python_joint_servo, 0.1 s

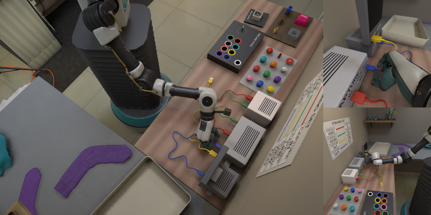R joints 28 22 68 -28 -83 127, 519 -551 26, 46 -29 -84, -53 -85 0, 10, tips 18 29 107, 17 65 107, 6 44 72, -10 40 63, -22 40 57. Torso joints 309. Base. Camera 396 -821 1012, -12 40 -91, 99 10 -9
arm.servo_j([0.487, 0.375, 1.183, -0.483, -1.456, 2.216])
arm.gripper.move(0.010)
arm.move_thumb(0.018, 0.029, 0.107)
arm.move_index(0.017, 0.065, 0.107)
arm.move_middle(0.006, 0.044, 0.072)
arm.move_ring(-0.010, 0.040, 0.063)
arm.move_little(-0.022, 0.040, 0.057)
torso.move(0.309)
base.move(0.000, 0.000, 0.000)

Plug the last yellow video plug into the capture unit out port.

arm.servo_j([0.477, 0.380, 1.218, -0.476, -1.480, 2.204])
arm.gripper.move(0.011)
arm.move_thumb(0.017, 0.029, 0.106)
arm.move_index(0.017, 0.066, 0.107)
arm.move_middle(0.006, 0.044, 0.074)
arm.move_ring(-0.010, 0.040, 0.064)
arm.move_little(-0.021, 0.040, 0.059)
